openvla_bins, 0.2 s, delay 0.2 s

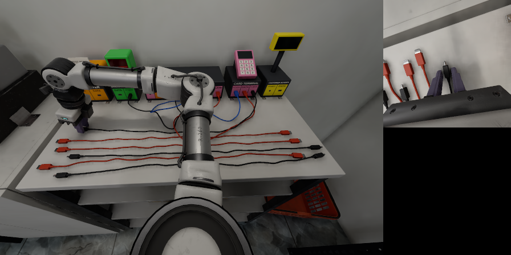R -410 -2 547, -30 63 72, 3 -75 66, 22. Base. Head 0 49. Camera 428, 0 -66 -75

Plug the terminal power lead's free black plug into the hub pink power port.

130 121 120 128 130 131 1 128 128 128 128 128
